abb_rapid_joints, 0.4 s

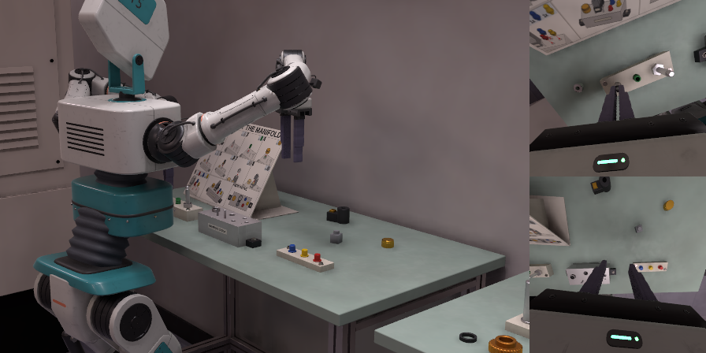R joints 143 55 -123 106 -60 96 -119, 402 -293 1064, 0 0 -100, -30 -95 0, 52. L joints 117 51 -116 124 101 -77 44, 373 209 903, 0 0 -100, -39 -92 0, 7. Torso joints 312. Base. Camera -1121 -1632 1462, 71 67 -22, 69 -73 0
T_ROB_R: MoveAbsJ [143.1,55.1,-122.6,105.5,-59.7,95.6,-118.8], vmax, fine, tool0;
T_ROB_R: g_MoveTo 52.2;
T_ROB_L: MoveAbsJ [116.9,51.3,-116.0,123.5,101.3,-77.3,44.4], vmax, fine, tool0;
T_ROB_L: g_MoveTo 6.6;
Set_torso [312.2];
Set_base [0.0,0.0,0.0];

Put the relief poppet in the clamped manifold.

T_ROB_R: MoveAbsJ [143.2,55.1,-122.6,105.5,-59.7,95.7,-118.9], vmax, fine, tool0;
T_ROB_L: MoveAbsJ [123.9,46.5,-110.8,120.9,111.9,-82.8,46.0], vmax, fine, tool0;
T_ROB_L: g_MoveTo 0.0;
Set_base [-0.1,0.1,0.0];
